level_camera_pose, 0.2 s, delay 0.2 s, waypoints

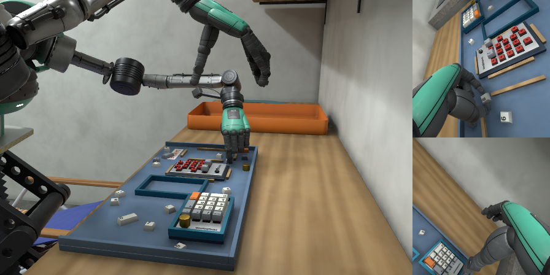R 38 67 638, 0 100 0, 100 0 5, 96, tips 15 -12 123, 21 106 124, 4 106 125, -13 107 122, -28 104 102. L 62 317 947, 0 100 0, -2 0 100, 11, tips 15 -29 124, 15 -66 125, 7 -43 74, -10 -40 66, -21 -39 60. Base. Camera 347, 0 27 96, 100 1 0
R510517409500600500600500505096t500500500i500500500m500500500r500500500l500500500 L515579487500600500498500600011t500500500i500500500m500500500r500500500l500500500 B500500500

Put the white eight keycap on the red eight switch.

L515580487500600500499500600003t500494500i500506500 B499500500
